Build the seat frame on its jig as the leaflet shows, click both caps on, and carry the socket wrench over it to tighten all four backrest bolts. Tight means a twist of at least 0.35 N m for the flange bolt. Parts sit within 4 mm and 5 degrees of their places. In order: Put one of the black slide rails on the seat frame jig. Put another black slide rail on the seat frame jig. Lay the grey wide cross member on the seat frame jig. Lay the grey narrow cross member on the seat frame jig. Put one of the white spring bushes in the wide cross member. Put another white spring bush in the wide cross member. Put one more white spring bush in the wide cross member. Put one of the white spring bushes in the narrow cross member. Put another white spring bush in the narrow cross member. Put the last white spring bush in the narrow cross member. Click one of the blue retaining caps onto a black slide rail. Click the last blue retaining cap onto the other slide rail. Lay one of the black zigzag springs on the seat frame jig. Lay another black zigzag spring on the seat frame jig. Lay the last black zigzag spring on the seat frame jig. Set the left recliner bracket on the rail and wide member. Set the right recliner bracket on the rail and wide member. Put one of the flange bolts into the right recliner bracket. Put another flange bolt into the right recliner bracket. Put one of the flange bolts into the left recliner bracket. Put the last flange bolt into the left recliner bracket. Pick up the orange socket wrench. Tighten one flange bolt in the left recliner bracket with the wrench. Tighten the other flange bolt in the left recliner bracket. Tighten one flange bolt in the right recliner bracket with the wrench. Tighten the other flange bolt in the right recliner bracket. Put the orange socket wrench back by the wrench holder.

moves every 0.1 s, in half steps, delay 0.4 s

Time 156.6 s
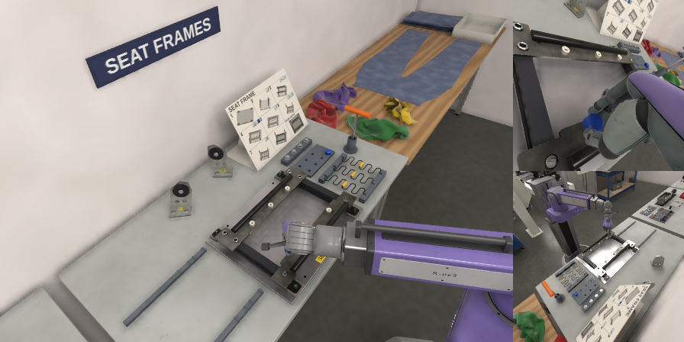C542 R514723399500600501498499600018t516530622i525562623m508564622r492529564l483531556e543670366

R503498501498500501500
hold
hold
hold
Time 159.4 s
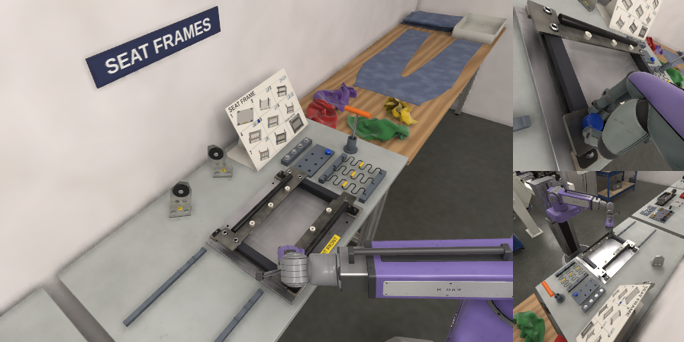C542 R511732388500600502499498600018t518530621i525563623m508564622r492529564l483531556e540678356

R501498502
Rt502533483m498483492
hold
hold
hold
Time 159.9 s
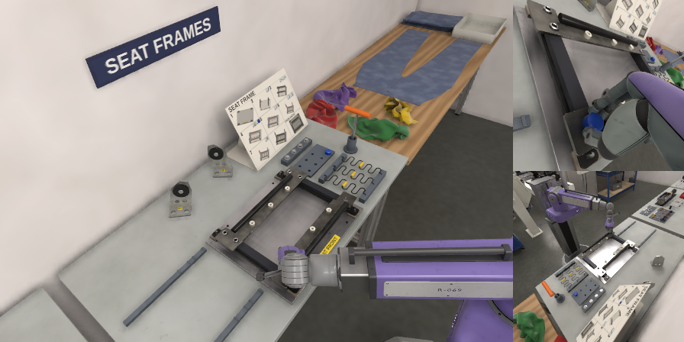C542 R511733388500600502499498600018t518530621i525563623m508564622r492529564l483531556e540679356

hold
R500498500
R500496500
hold
R501494502
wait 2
R501496502t502526489i497486496m498486494r500500499l500500501
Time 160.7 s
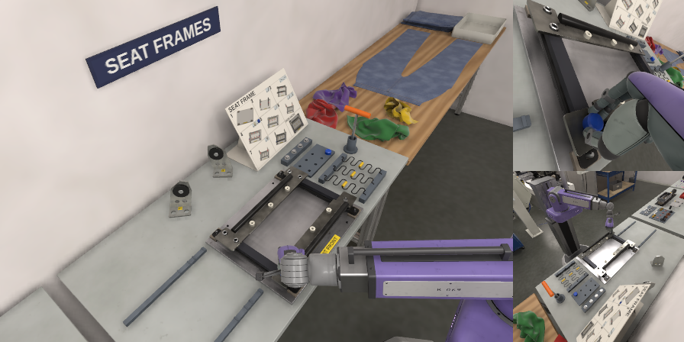C542 R511732388500600502499498600018t517530621i525563623m508564622r492529564l483531556e540678356

R501498502t501509497i499495499m499495498l500500501
R503496501t500499500i500501500m500501500r499500500l501500500
Rm501501500r499500500l501500500
R502496499i500501500m501501500r500500499
R500494500t500500499m501501500r500500499
Rt500498500i500503500m500503500
R503494501t499493500i500507500m500506500r500500503l500500502
R503486501t499491501i499510500m499510500r500501506l500501506
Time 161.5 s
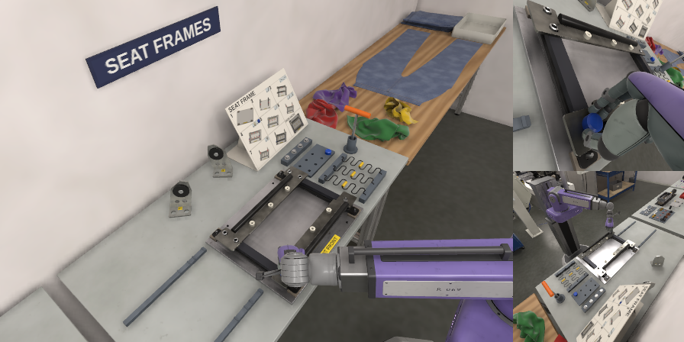C542 R511732388500600502499498600023t517527621i525565623m508566623r492528564l483531556e540678356

R503478501t499494501i499507500m499507500l500501510
R503482501m499503500r499502509l500500506
R503492501t499500500m499499500l500501508
Rr499502506l500500505
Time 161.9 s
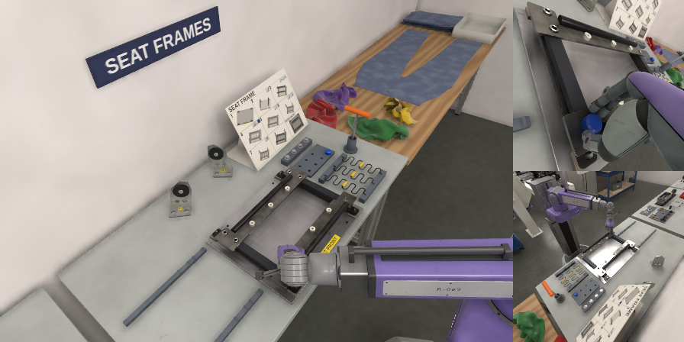C542 R511731388500600502499498600028t517526621i525568623m508570623r492528564l483531556e540677356

Rr500501503l500500504
Rr500501502l500501502
R506488511500498500500t500499500i500501500m500501500l500501502
R511472528500496500500l500501502
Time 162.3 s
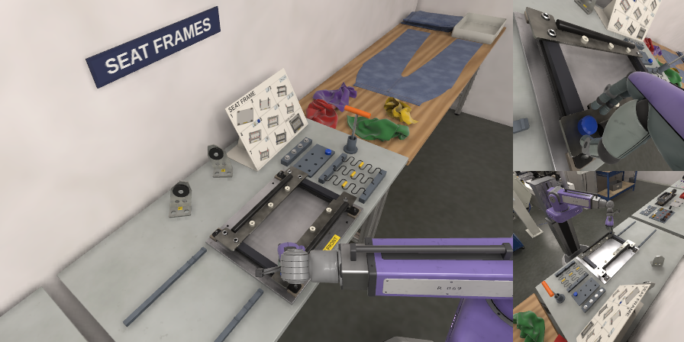C542 R511728388500600502499498600041t516519622i524575623m507576623r491530574l482531565e540675356

R522466556500490500500
R534476591500486500500i500501500
R544490617500482500500
R549500631500480500500
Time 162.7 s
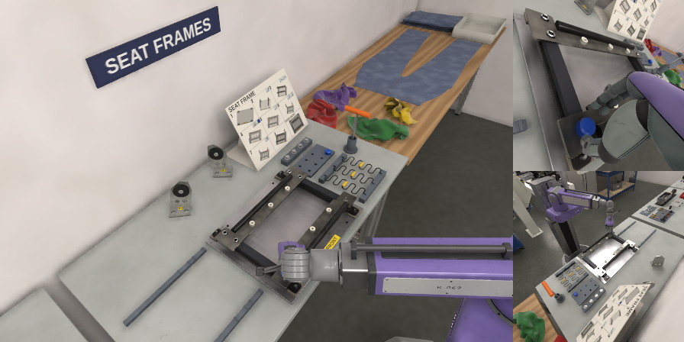C542 R512727389501600502498498600040t515520622i524575623m506575623r491532578l482532569e540674357

R549504635500478500500
R550506637501478502500
R552506636501478502500
R553504633503478501500
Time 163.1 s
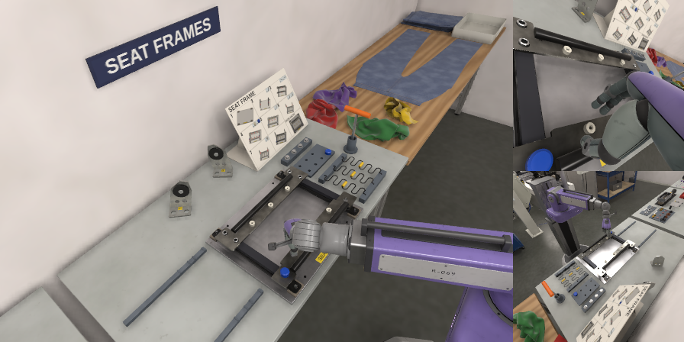C542 R518723408501600501487499599042t515519622i524576623m506576623r491532579l482532570e548670370

R552504636503480501500
R551506634501480502500
R552506636500478500500
R551506634502478499500
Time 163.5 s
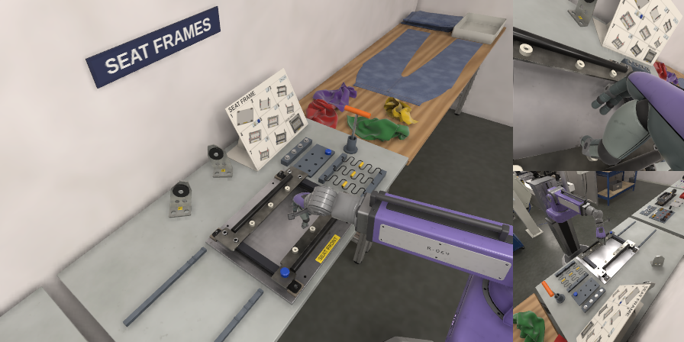C542 R528724435500600500472500596042t515519622i524576623m506576623r491532579l482532570e559671393

R551506634503480501500
R551506634501480502500
R551506634501480502500
R551506634502478499500
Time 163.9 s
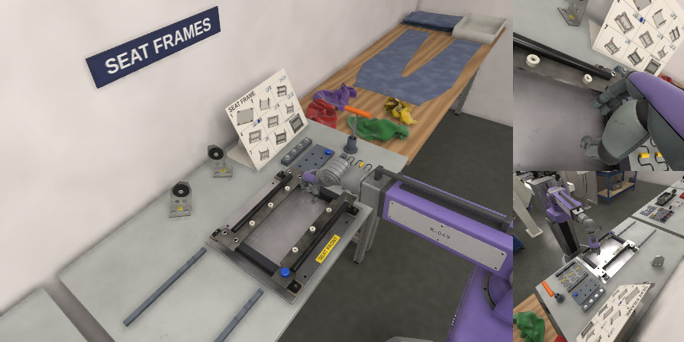C542 R538726463500600500457500590042t515519622i524576623m506576623r491532579l482532570e569672418

R553506633502478499500
R552504631500478500500
R552504631501480502500
R552504631501480502500
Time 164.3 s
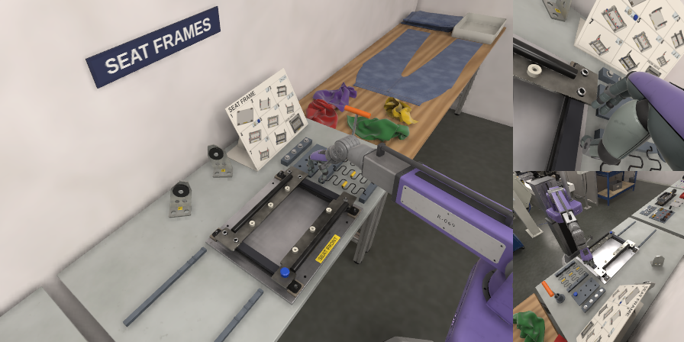C542 R548727490500600500444500583042t515519622i524576623m506576623r491532579l482532570e579674444

R550506628502480499500
R545510619502480499500
R538518598502484499500
R529530569501490502500
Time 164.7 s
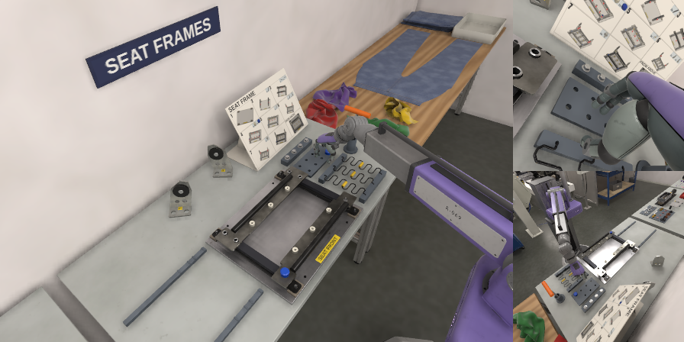C542 R559729517500600500432500573042t515519622i524576623m506576623r491532579l482532570e588675473

R516528537501494502500
R505514513
hold
hold
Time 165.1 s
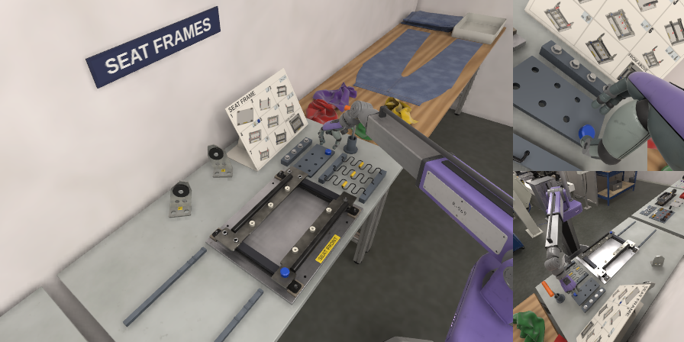C542 R567732540501600500423501564042t515519622i524576623m506576623r491532579l482532570e597678499

hold
hold
R501498497
R502498495
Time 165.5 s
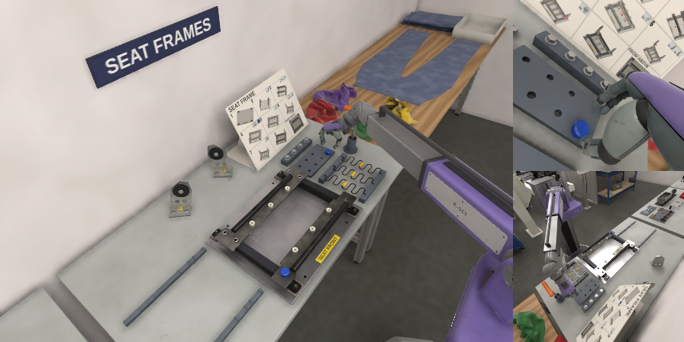C542 R568735543500600500422500563042t515519622i524576623m506576623r491532579l482532570e599681505

hold
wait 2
R500520500
R498540501499500498500
R500544500
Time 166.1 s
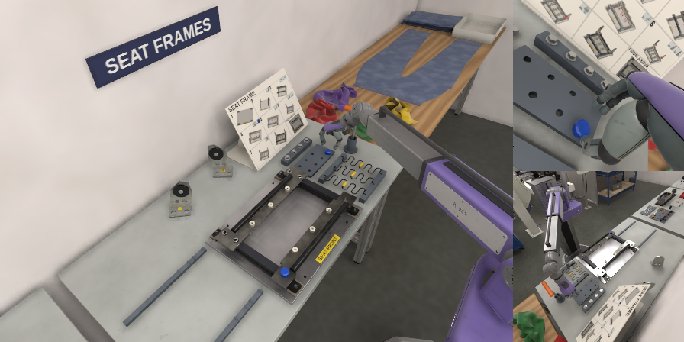C542 R568735543500600500422500563042t515519622i524576623m506576623r491532579l482532570e599681504

R499532498
R501516497
hold
hold
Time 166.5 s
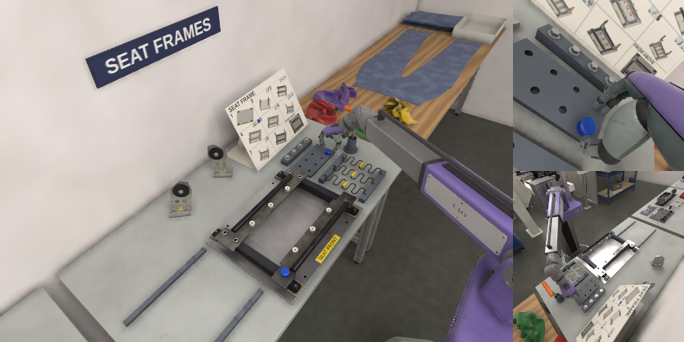C542 R568740543501600500422501563042t515519622i524576623m506576623r491532579l482532570e599685504

hold
R502498499
hold
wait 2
Rt500503500i500496500m500496500
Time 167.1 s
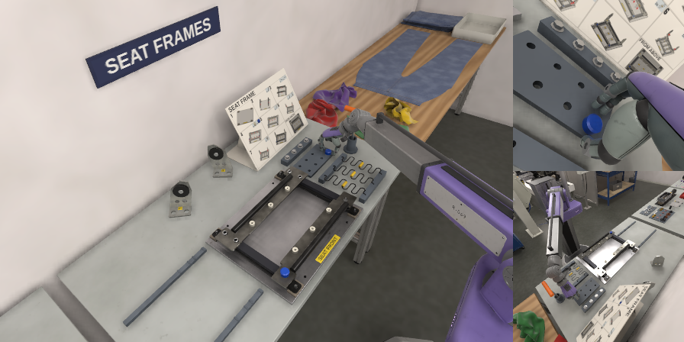C542 R568744543501600500422501563042t515519622i524576623m506576623r491532579l482532570e598689505

Rt500505500i500495500m500495500
Ri500495500m500495500
Rt500504500i500495500m500495500
Rt500504500i500495500m500495500
Ri500495500m500495500
R502498499t500504500i500495500m500495500
Rt500504500i500495500m500495500
